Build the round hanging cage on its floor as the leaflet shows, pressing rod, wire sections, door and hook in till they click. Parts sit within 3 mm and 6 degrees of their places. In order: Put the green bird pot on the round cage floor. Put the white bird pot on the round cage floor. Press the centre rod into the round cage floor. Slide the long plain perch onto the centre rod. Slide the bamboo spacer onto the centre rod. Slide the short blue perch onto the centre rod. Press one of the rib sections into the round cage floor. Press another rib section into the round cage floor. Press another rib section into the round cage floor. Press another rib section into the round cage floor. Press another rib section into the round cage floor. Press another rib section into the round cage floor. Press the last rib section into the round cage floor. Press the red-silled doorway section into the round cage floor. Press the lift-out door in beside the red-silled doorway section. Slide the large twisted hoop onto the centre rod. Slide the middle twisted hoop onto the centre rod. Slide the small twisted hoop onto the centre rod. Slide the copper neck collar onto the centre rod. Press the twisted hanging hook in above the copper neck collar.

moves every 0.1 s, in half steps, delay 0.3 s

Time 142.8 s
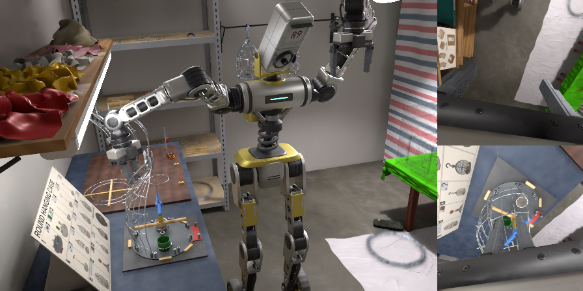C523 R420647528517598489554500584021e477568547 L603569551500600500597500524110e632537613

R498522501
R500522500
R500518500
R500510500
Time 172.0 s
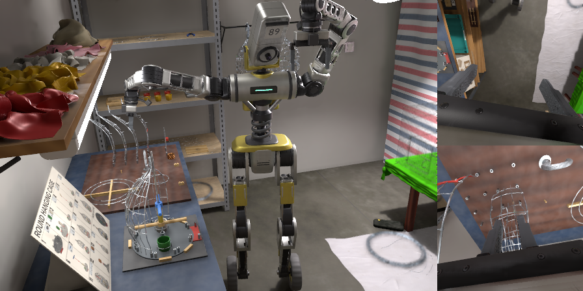C523 R382652681484599497521500402026e428577624 L576569577500600500600500499110e620537630

R500500500
hold
hold
R499500498500500500500
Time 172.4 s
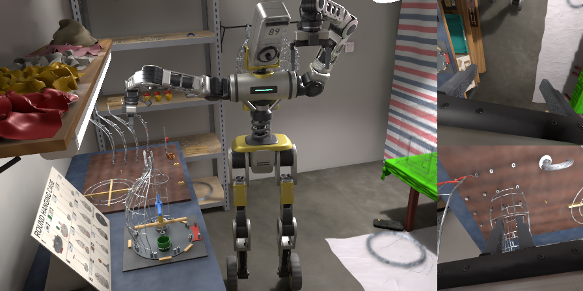C523 R382653681484599497521500402021e427577625 L576569577500600500600500499110e620537630

hold
hold
hold
R497482499
R502464499
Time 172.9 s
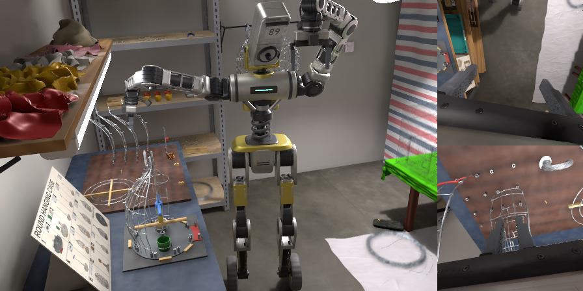C523 R382653681485599497521500402021e427577624 L576569577500600500600500499110e620537630

R522450499498504501500e518478487
R552448498500510500500e530472476
R581448500500516500500
R601450500500520500500
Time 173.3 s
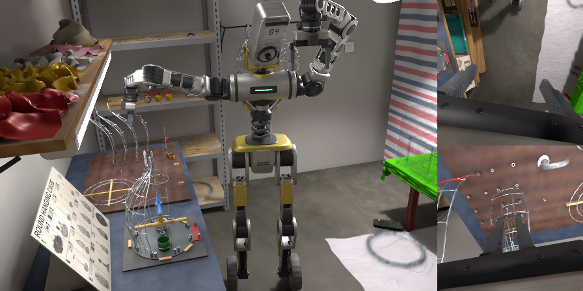C523 R383648681485599497521500402021e428576624 L576569577500600500600500499110e620537630

R603454499500518500500
R591462498500516500500
R566472499499512498500
R541484499501508497500
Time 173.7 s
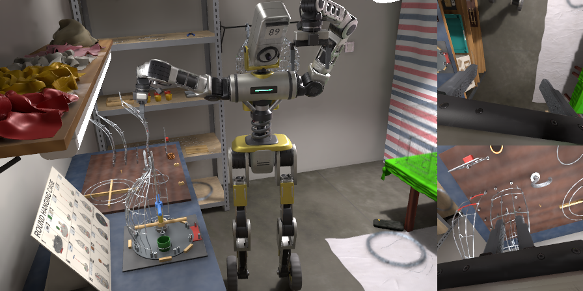C523 R401636681483599498508500400021e436571617 L576569577500600500600500499110e620537630

R519494501
R505498501
hold
hold
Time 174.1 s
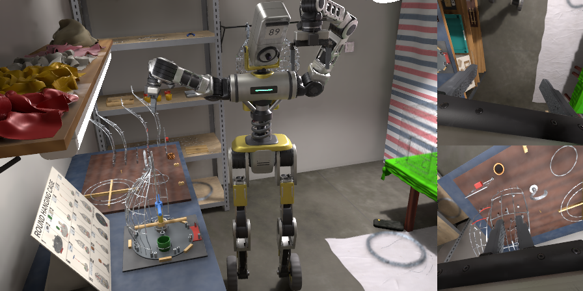C523 R413631680484599500501500400021e442569612 L576569577500600500600500499110e620537630

B501500501
B507500508
B517500521
R501498495 B529501536
R500498493 L503502494 B540502550
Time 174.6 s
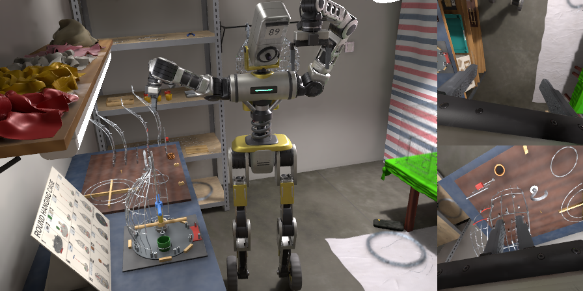C523 R414631680484599500501500400021e443569611 L576569577500600500600500499110e620537630

R501498495 L504502495 B548503560
B553503567
R501500497 B556503571
B557504572
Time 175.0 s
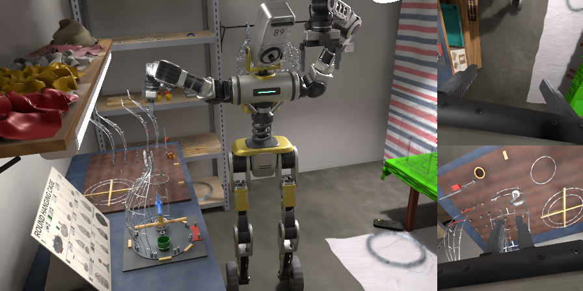C523 R414631656484599498511500401021e450569590 L586569570500600500600500509110e624537626

B555504569
R503498501498500501500 B549503562
B541502552
B532501540
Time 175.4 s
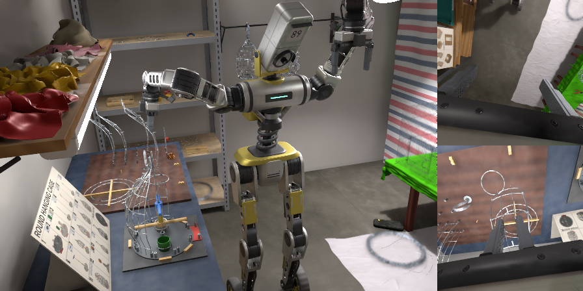C523 R422631604485599495531500405021e472569548 L609569557500600500595500530110e635537620

R498500504 B521501527
R498500504 B508501512
R497500506 L497498502
hold
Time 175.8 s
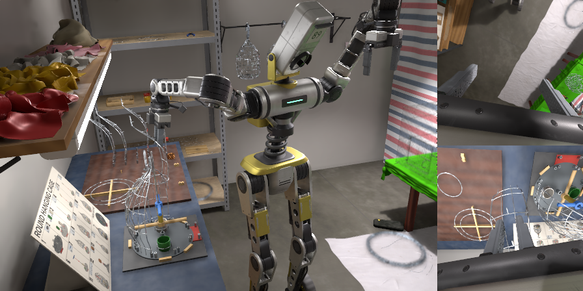C523 R437631567485599492546500411021e494569519 L629569550500600500589500545110e643537617

hold
hold
hold
L499500503
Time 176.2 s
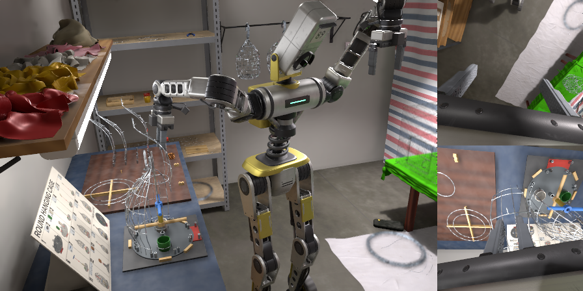C523 R439631564486599491548499412021e497568517 L631569550500600500588500547110e644537617

hold
hold
hold
R512500489500510500500
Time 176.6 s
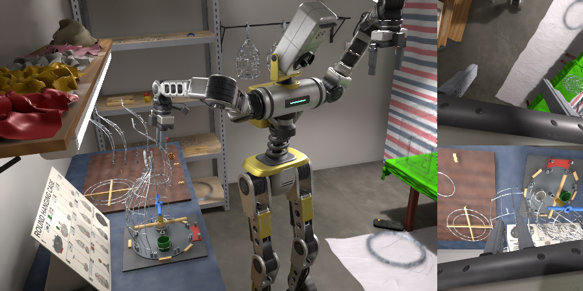C523 R439631563486599492548500412021e497569517 L631569550500600500588500547110e644537617

R528500472500522500500
R551498448501540502500
R569498428498556501500
R580498415498566501500
